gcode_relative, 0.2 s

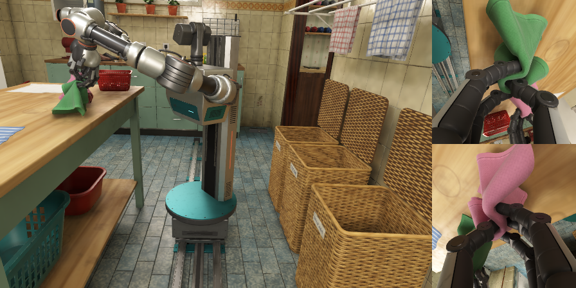R 562 -132 991, 18 10 -98, -94 -27 -20, 5, tips 0 -13 144, 23 -1 144, 0 10 146, -23 -4 145. L 598 61 984, 6 -42 -90, 82 -49 29, 1, tips 0 8 143, 23 13 140, 0 -11 147, -23 9 140. Base. Camera 865 1179 1151, -59 -73 -35, -78 62 4

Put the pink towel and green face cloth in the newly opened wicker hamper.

T1 G91 G1 X0.0 Y0.0 Z0.0 A0.0 B0.0 C0.0 S0.0
T2 G91 G1 X0.0 Y0.0 Z0.0 A0.0 B0.0 C0.0 S0.0
M100 (base) 3.4 4.0 2.7
